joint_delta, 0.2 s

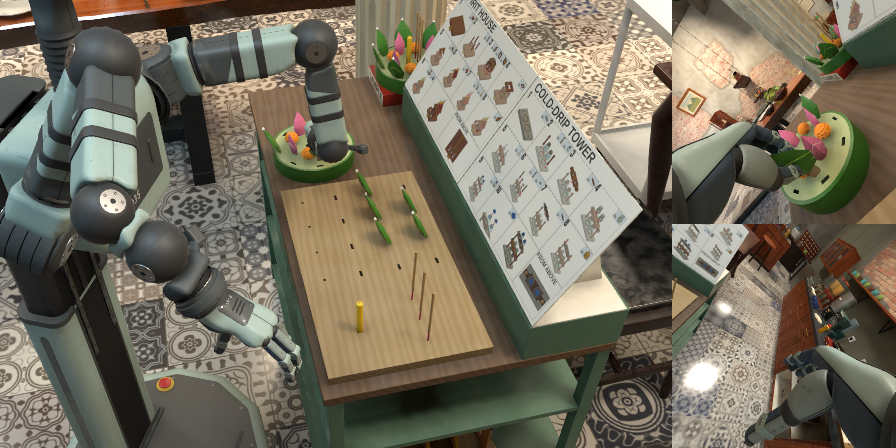R joints 155 -19 -61 119 -61 -15 -7, 444 -330 438, 0 0 -100, 100 0 0, 81, tips 13 -10 103, 18 89 104, 3 90 105, -11 90 102. L joints 103 24 2 103 66 -3 93, 296 519 112, -17 34 -93, 41 -83 -38, 8, tips 13 -30 104, 20 -51 105, 6 -50 105, -8 -34 53. Torso joints 792. Base. Camera 695 -876 1214, -19 71 -68, 97 24 -2

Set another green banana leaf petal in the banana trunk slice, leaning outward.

R501500500501500500499500 L485499502488495503501492t500496499i500501500m500502499r500500500 B500500500
